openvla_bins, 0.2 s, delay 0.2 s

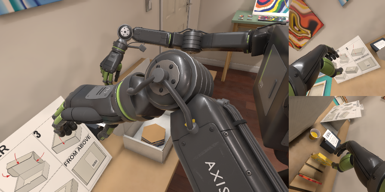R -144 -65 856, -12 73 67, -47 55 -69, 29, tips 15 25 125, 24 69 125, 6 69 125, -10 40 66, -21 39 60. L -107 62 364, -31 68 66, 89 45 -5, 40, tips 15 -19 124, 21 -74 125, 4 -75 126, -12 -75 122, -28 -77 109. Base. Camera 614, -5 -80 -60

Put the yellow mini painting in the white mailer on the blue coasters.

129 141 138 128 128 128 78 128 128 128 128 128 128 128 128 128 128 128 128 128 128 128 128 128 128 128 128 128 108 128 128 128 128 128 128 128 128 128 128 128 128 128 128 128 128 128 128
